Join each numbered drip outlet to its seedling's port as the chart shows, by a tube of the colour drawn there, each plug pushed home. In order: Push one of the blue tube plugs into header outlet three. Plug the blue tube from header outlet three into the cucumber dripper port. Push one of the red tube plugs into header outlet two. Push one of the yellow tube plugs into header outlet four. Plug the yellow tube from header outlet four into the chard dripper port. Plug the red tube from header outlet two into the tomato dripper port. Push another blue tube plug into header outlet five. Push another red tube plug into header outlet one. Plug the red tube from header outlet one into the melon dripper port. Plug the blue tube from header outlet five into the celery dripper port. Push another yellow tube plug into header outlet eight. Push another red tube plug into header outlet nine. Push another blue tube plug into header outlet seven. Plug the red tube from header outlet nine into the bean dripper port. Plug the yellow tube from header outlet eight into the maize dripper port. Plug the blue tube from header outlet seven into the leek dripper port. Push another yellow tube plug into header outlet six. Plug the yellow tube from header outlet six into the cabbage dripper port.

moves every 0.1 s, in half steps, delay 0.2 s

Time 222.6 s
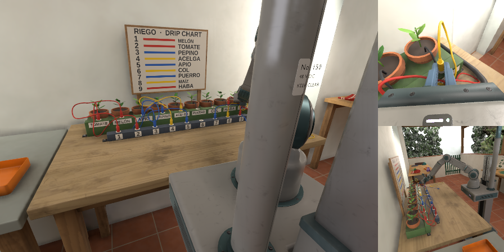C521 R586566537522544587597500475013e569480422

hold
R499498498
R496486491
R494470479
R492452460498498501500
R492440443496498502500
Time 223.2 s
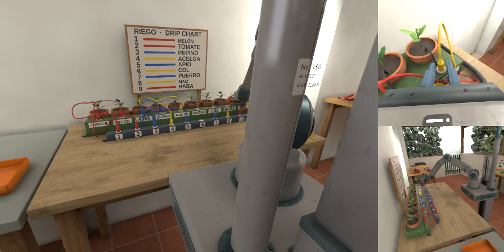C521 R586563535522544587597500475024e568477420

R493436425491496504500
R495442418484494504500
R501460422478494505500
R505480433474494504500
R506494441470494506500
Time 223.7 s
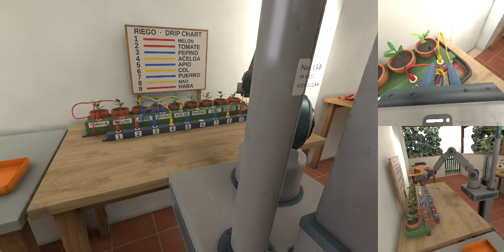C521 R584549516518553583598500479025e567458403

R508498445466494507500
R508500445462494507500
R506500446457496507500
R506500446454496508500
R506500446449496508500
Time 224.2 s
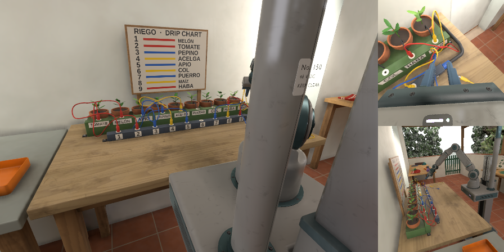C521 R586548502510577563599500484025e563451395

R511502446445496507500
R509504447440498507500
R508514445437498508500
R508528445432498508500
R509552447428498510500
